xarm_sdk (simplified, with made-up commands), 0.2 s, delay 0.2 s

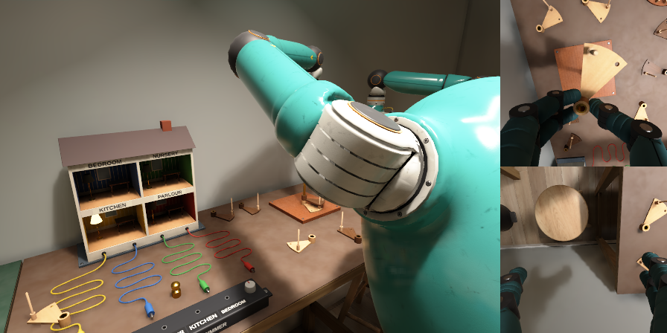R 498 -453 958, 0 0 -100, 0 100 0, 126, tips 0 -75 146, 12 74 147, -12 74 147. L 496 -109 1016, 4 -5 -100, -98 21 -5, 8, tips 0 13 145, 12 -11 146, -12 -13 147. Base. Camera -121 504 1183, 81 -52 -29, -55 -84 -2
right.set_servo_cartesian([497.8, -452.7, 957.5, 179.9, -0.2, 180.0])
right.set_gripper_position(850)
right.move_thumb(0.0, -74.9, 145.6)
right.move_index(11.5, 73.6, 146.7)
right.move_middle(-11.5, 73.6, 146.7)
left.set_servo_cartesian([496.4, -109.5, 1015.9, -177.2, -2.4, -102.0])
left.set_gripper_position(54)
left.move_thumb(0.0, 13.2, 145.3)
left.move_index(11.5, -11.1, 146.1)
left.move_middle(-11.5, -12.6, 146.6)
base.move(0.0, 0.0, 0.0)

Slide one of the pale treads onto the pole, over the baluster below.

left.set_servo_cartesian([496.1, -109.5, 991.1, -177.4, -0.5, -101.9])
left.set_gripper_position(0)
left.move_thumb(0.0, 8.2, 143.4)
left.move_index(11.5, -8.1, 145.2)
left.move_middle(-11.5, -7.1, 144.5)
base.move(-0.2, 0.1, 0.0)
